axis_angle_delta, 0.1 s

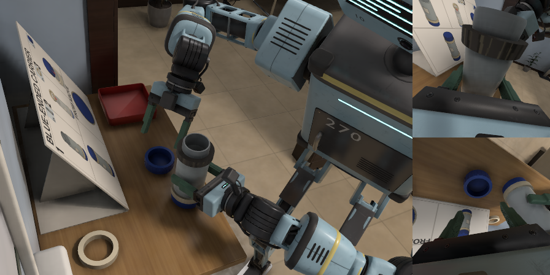R 380 -394 103, 49 9 -87, -17 99 1, 82. L 411 -281 90, -9 -98 -17, -100 9 0, 71. Camera 930 27 782, -64 -35 -69, -59 79 15

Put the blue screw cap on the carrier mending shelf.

right position: 0.0 0.0 -2.3; rotation: 0.15 -0.96 0.24 7.0; gripper: 9.6
left position: 0.0 0.0 0.0; rotation: -0.46 0.84 -0.28 0.1; gripper: 6.2
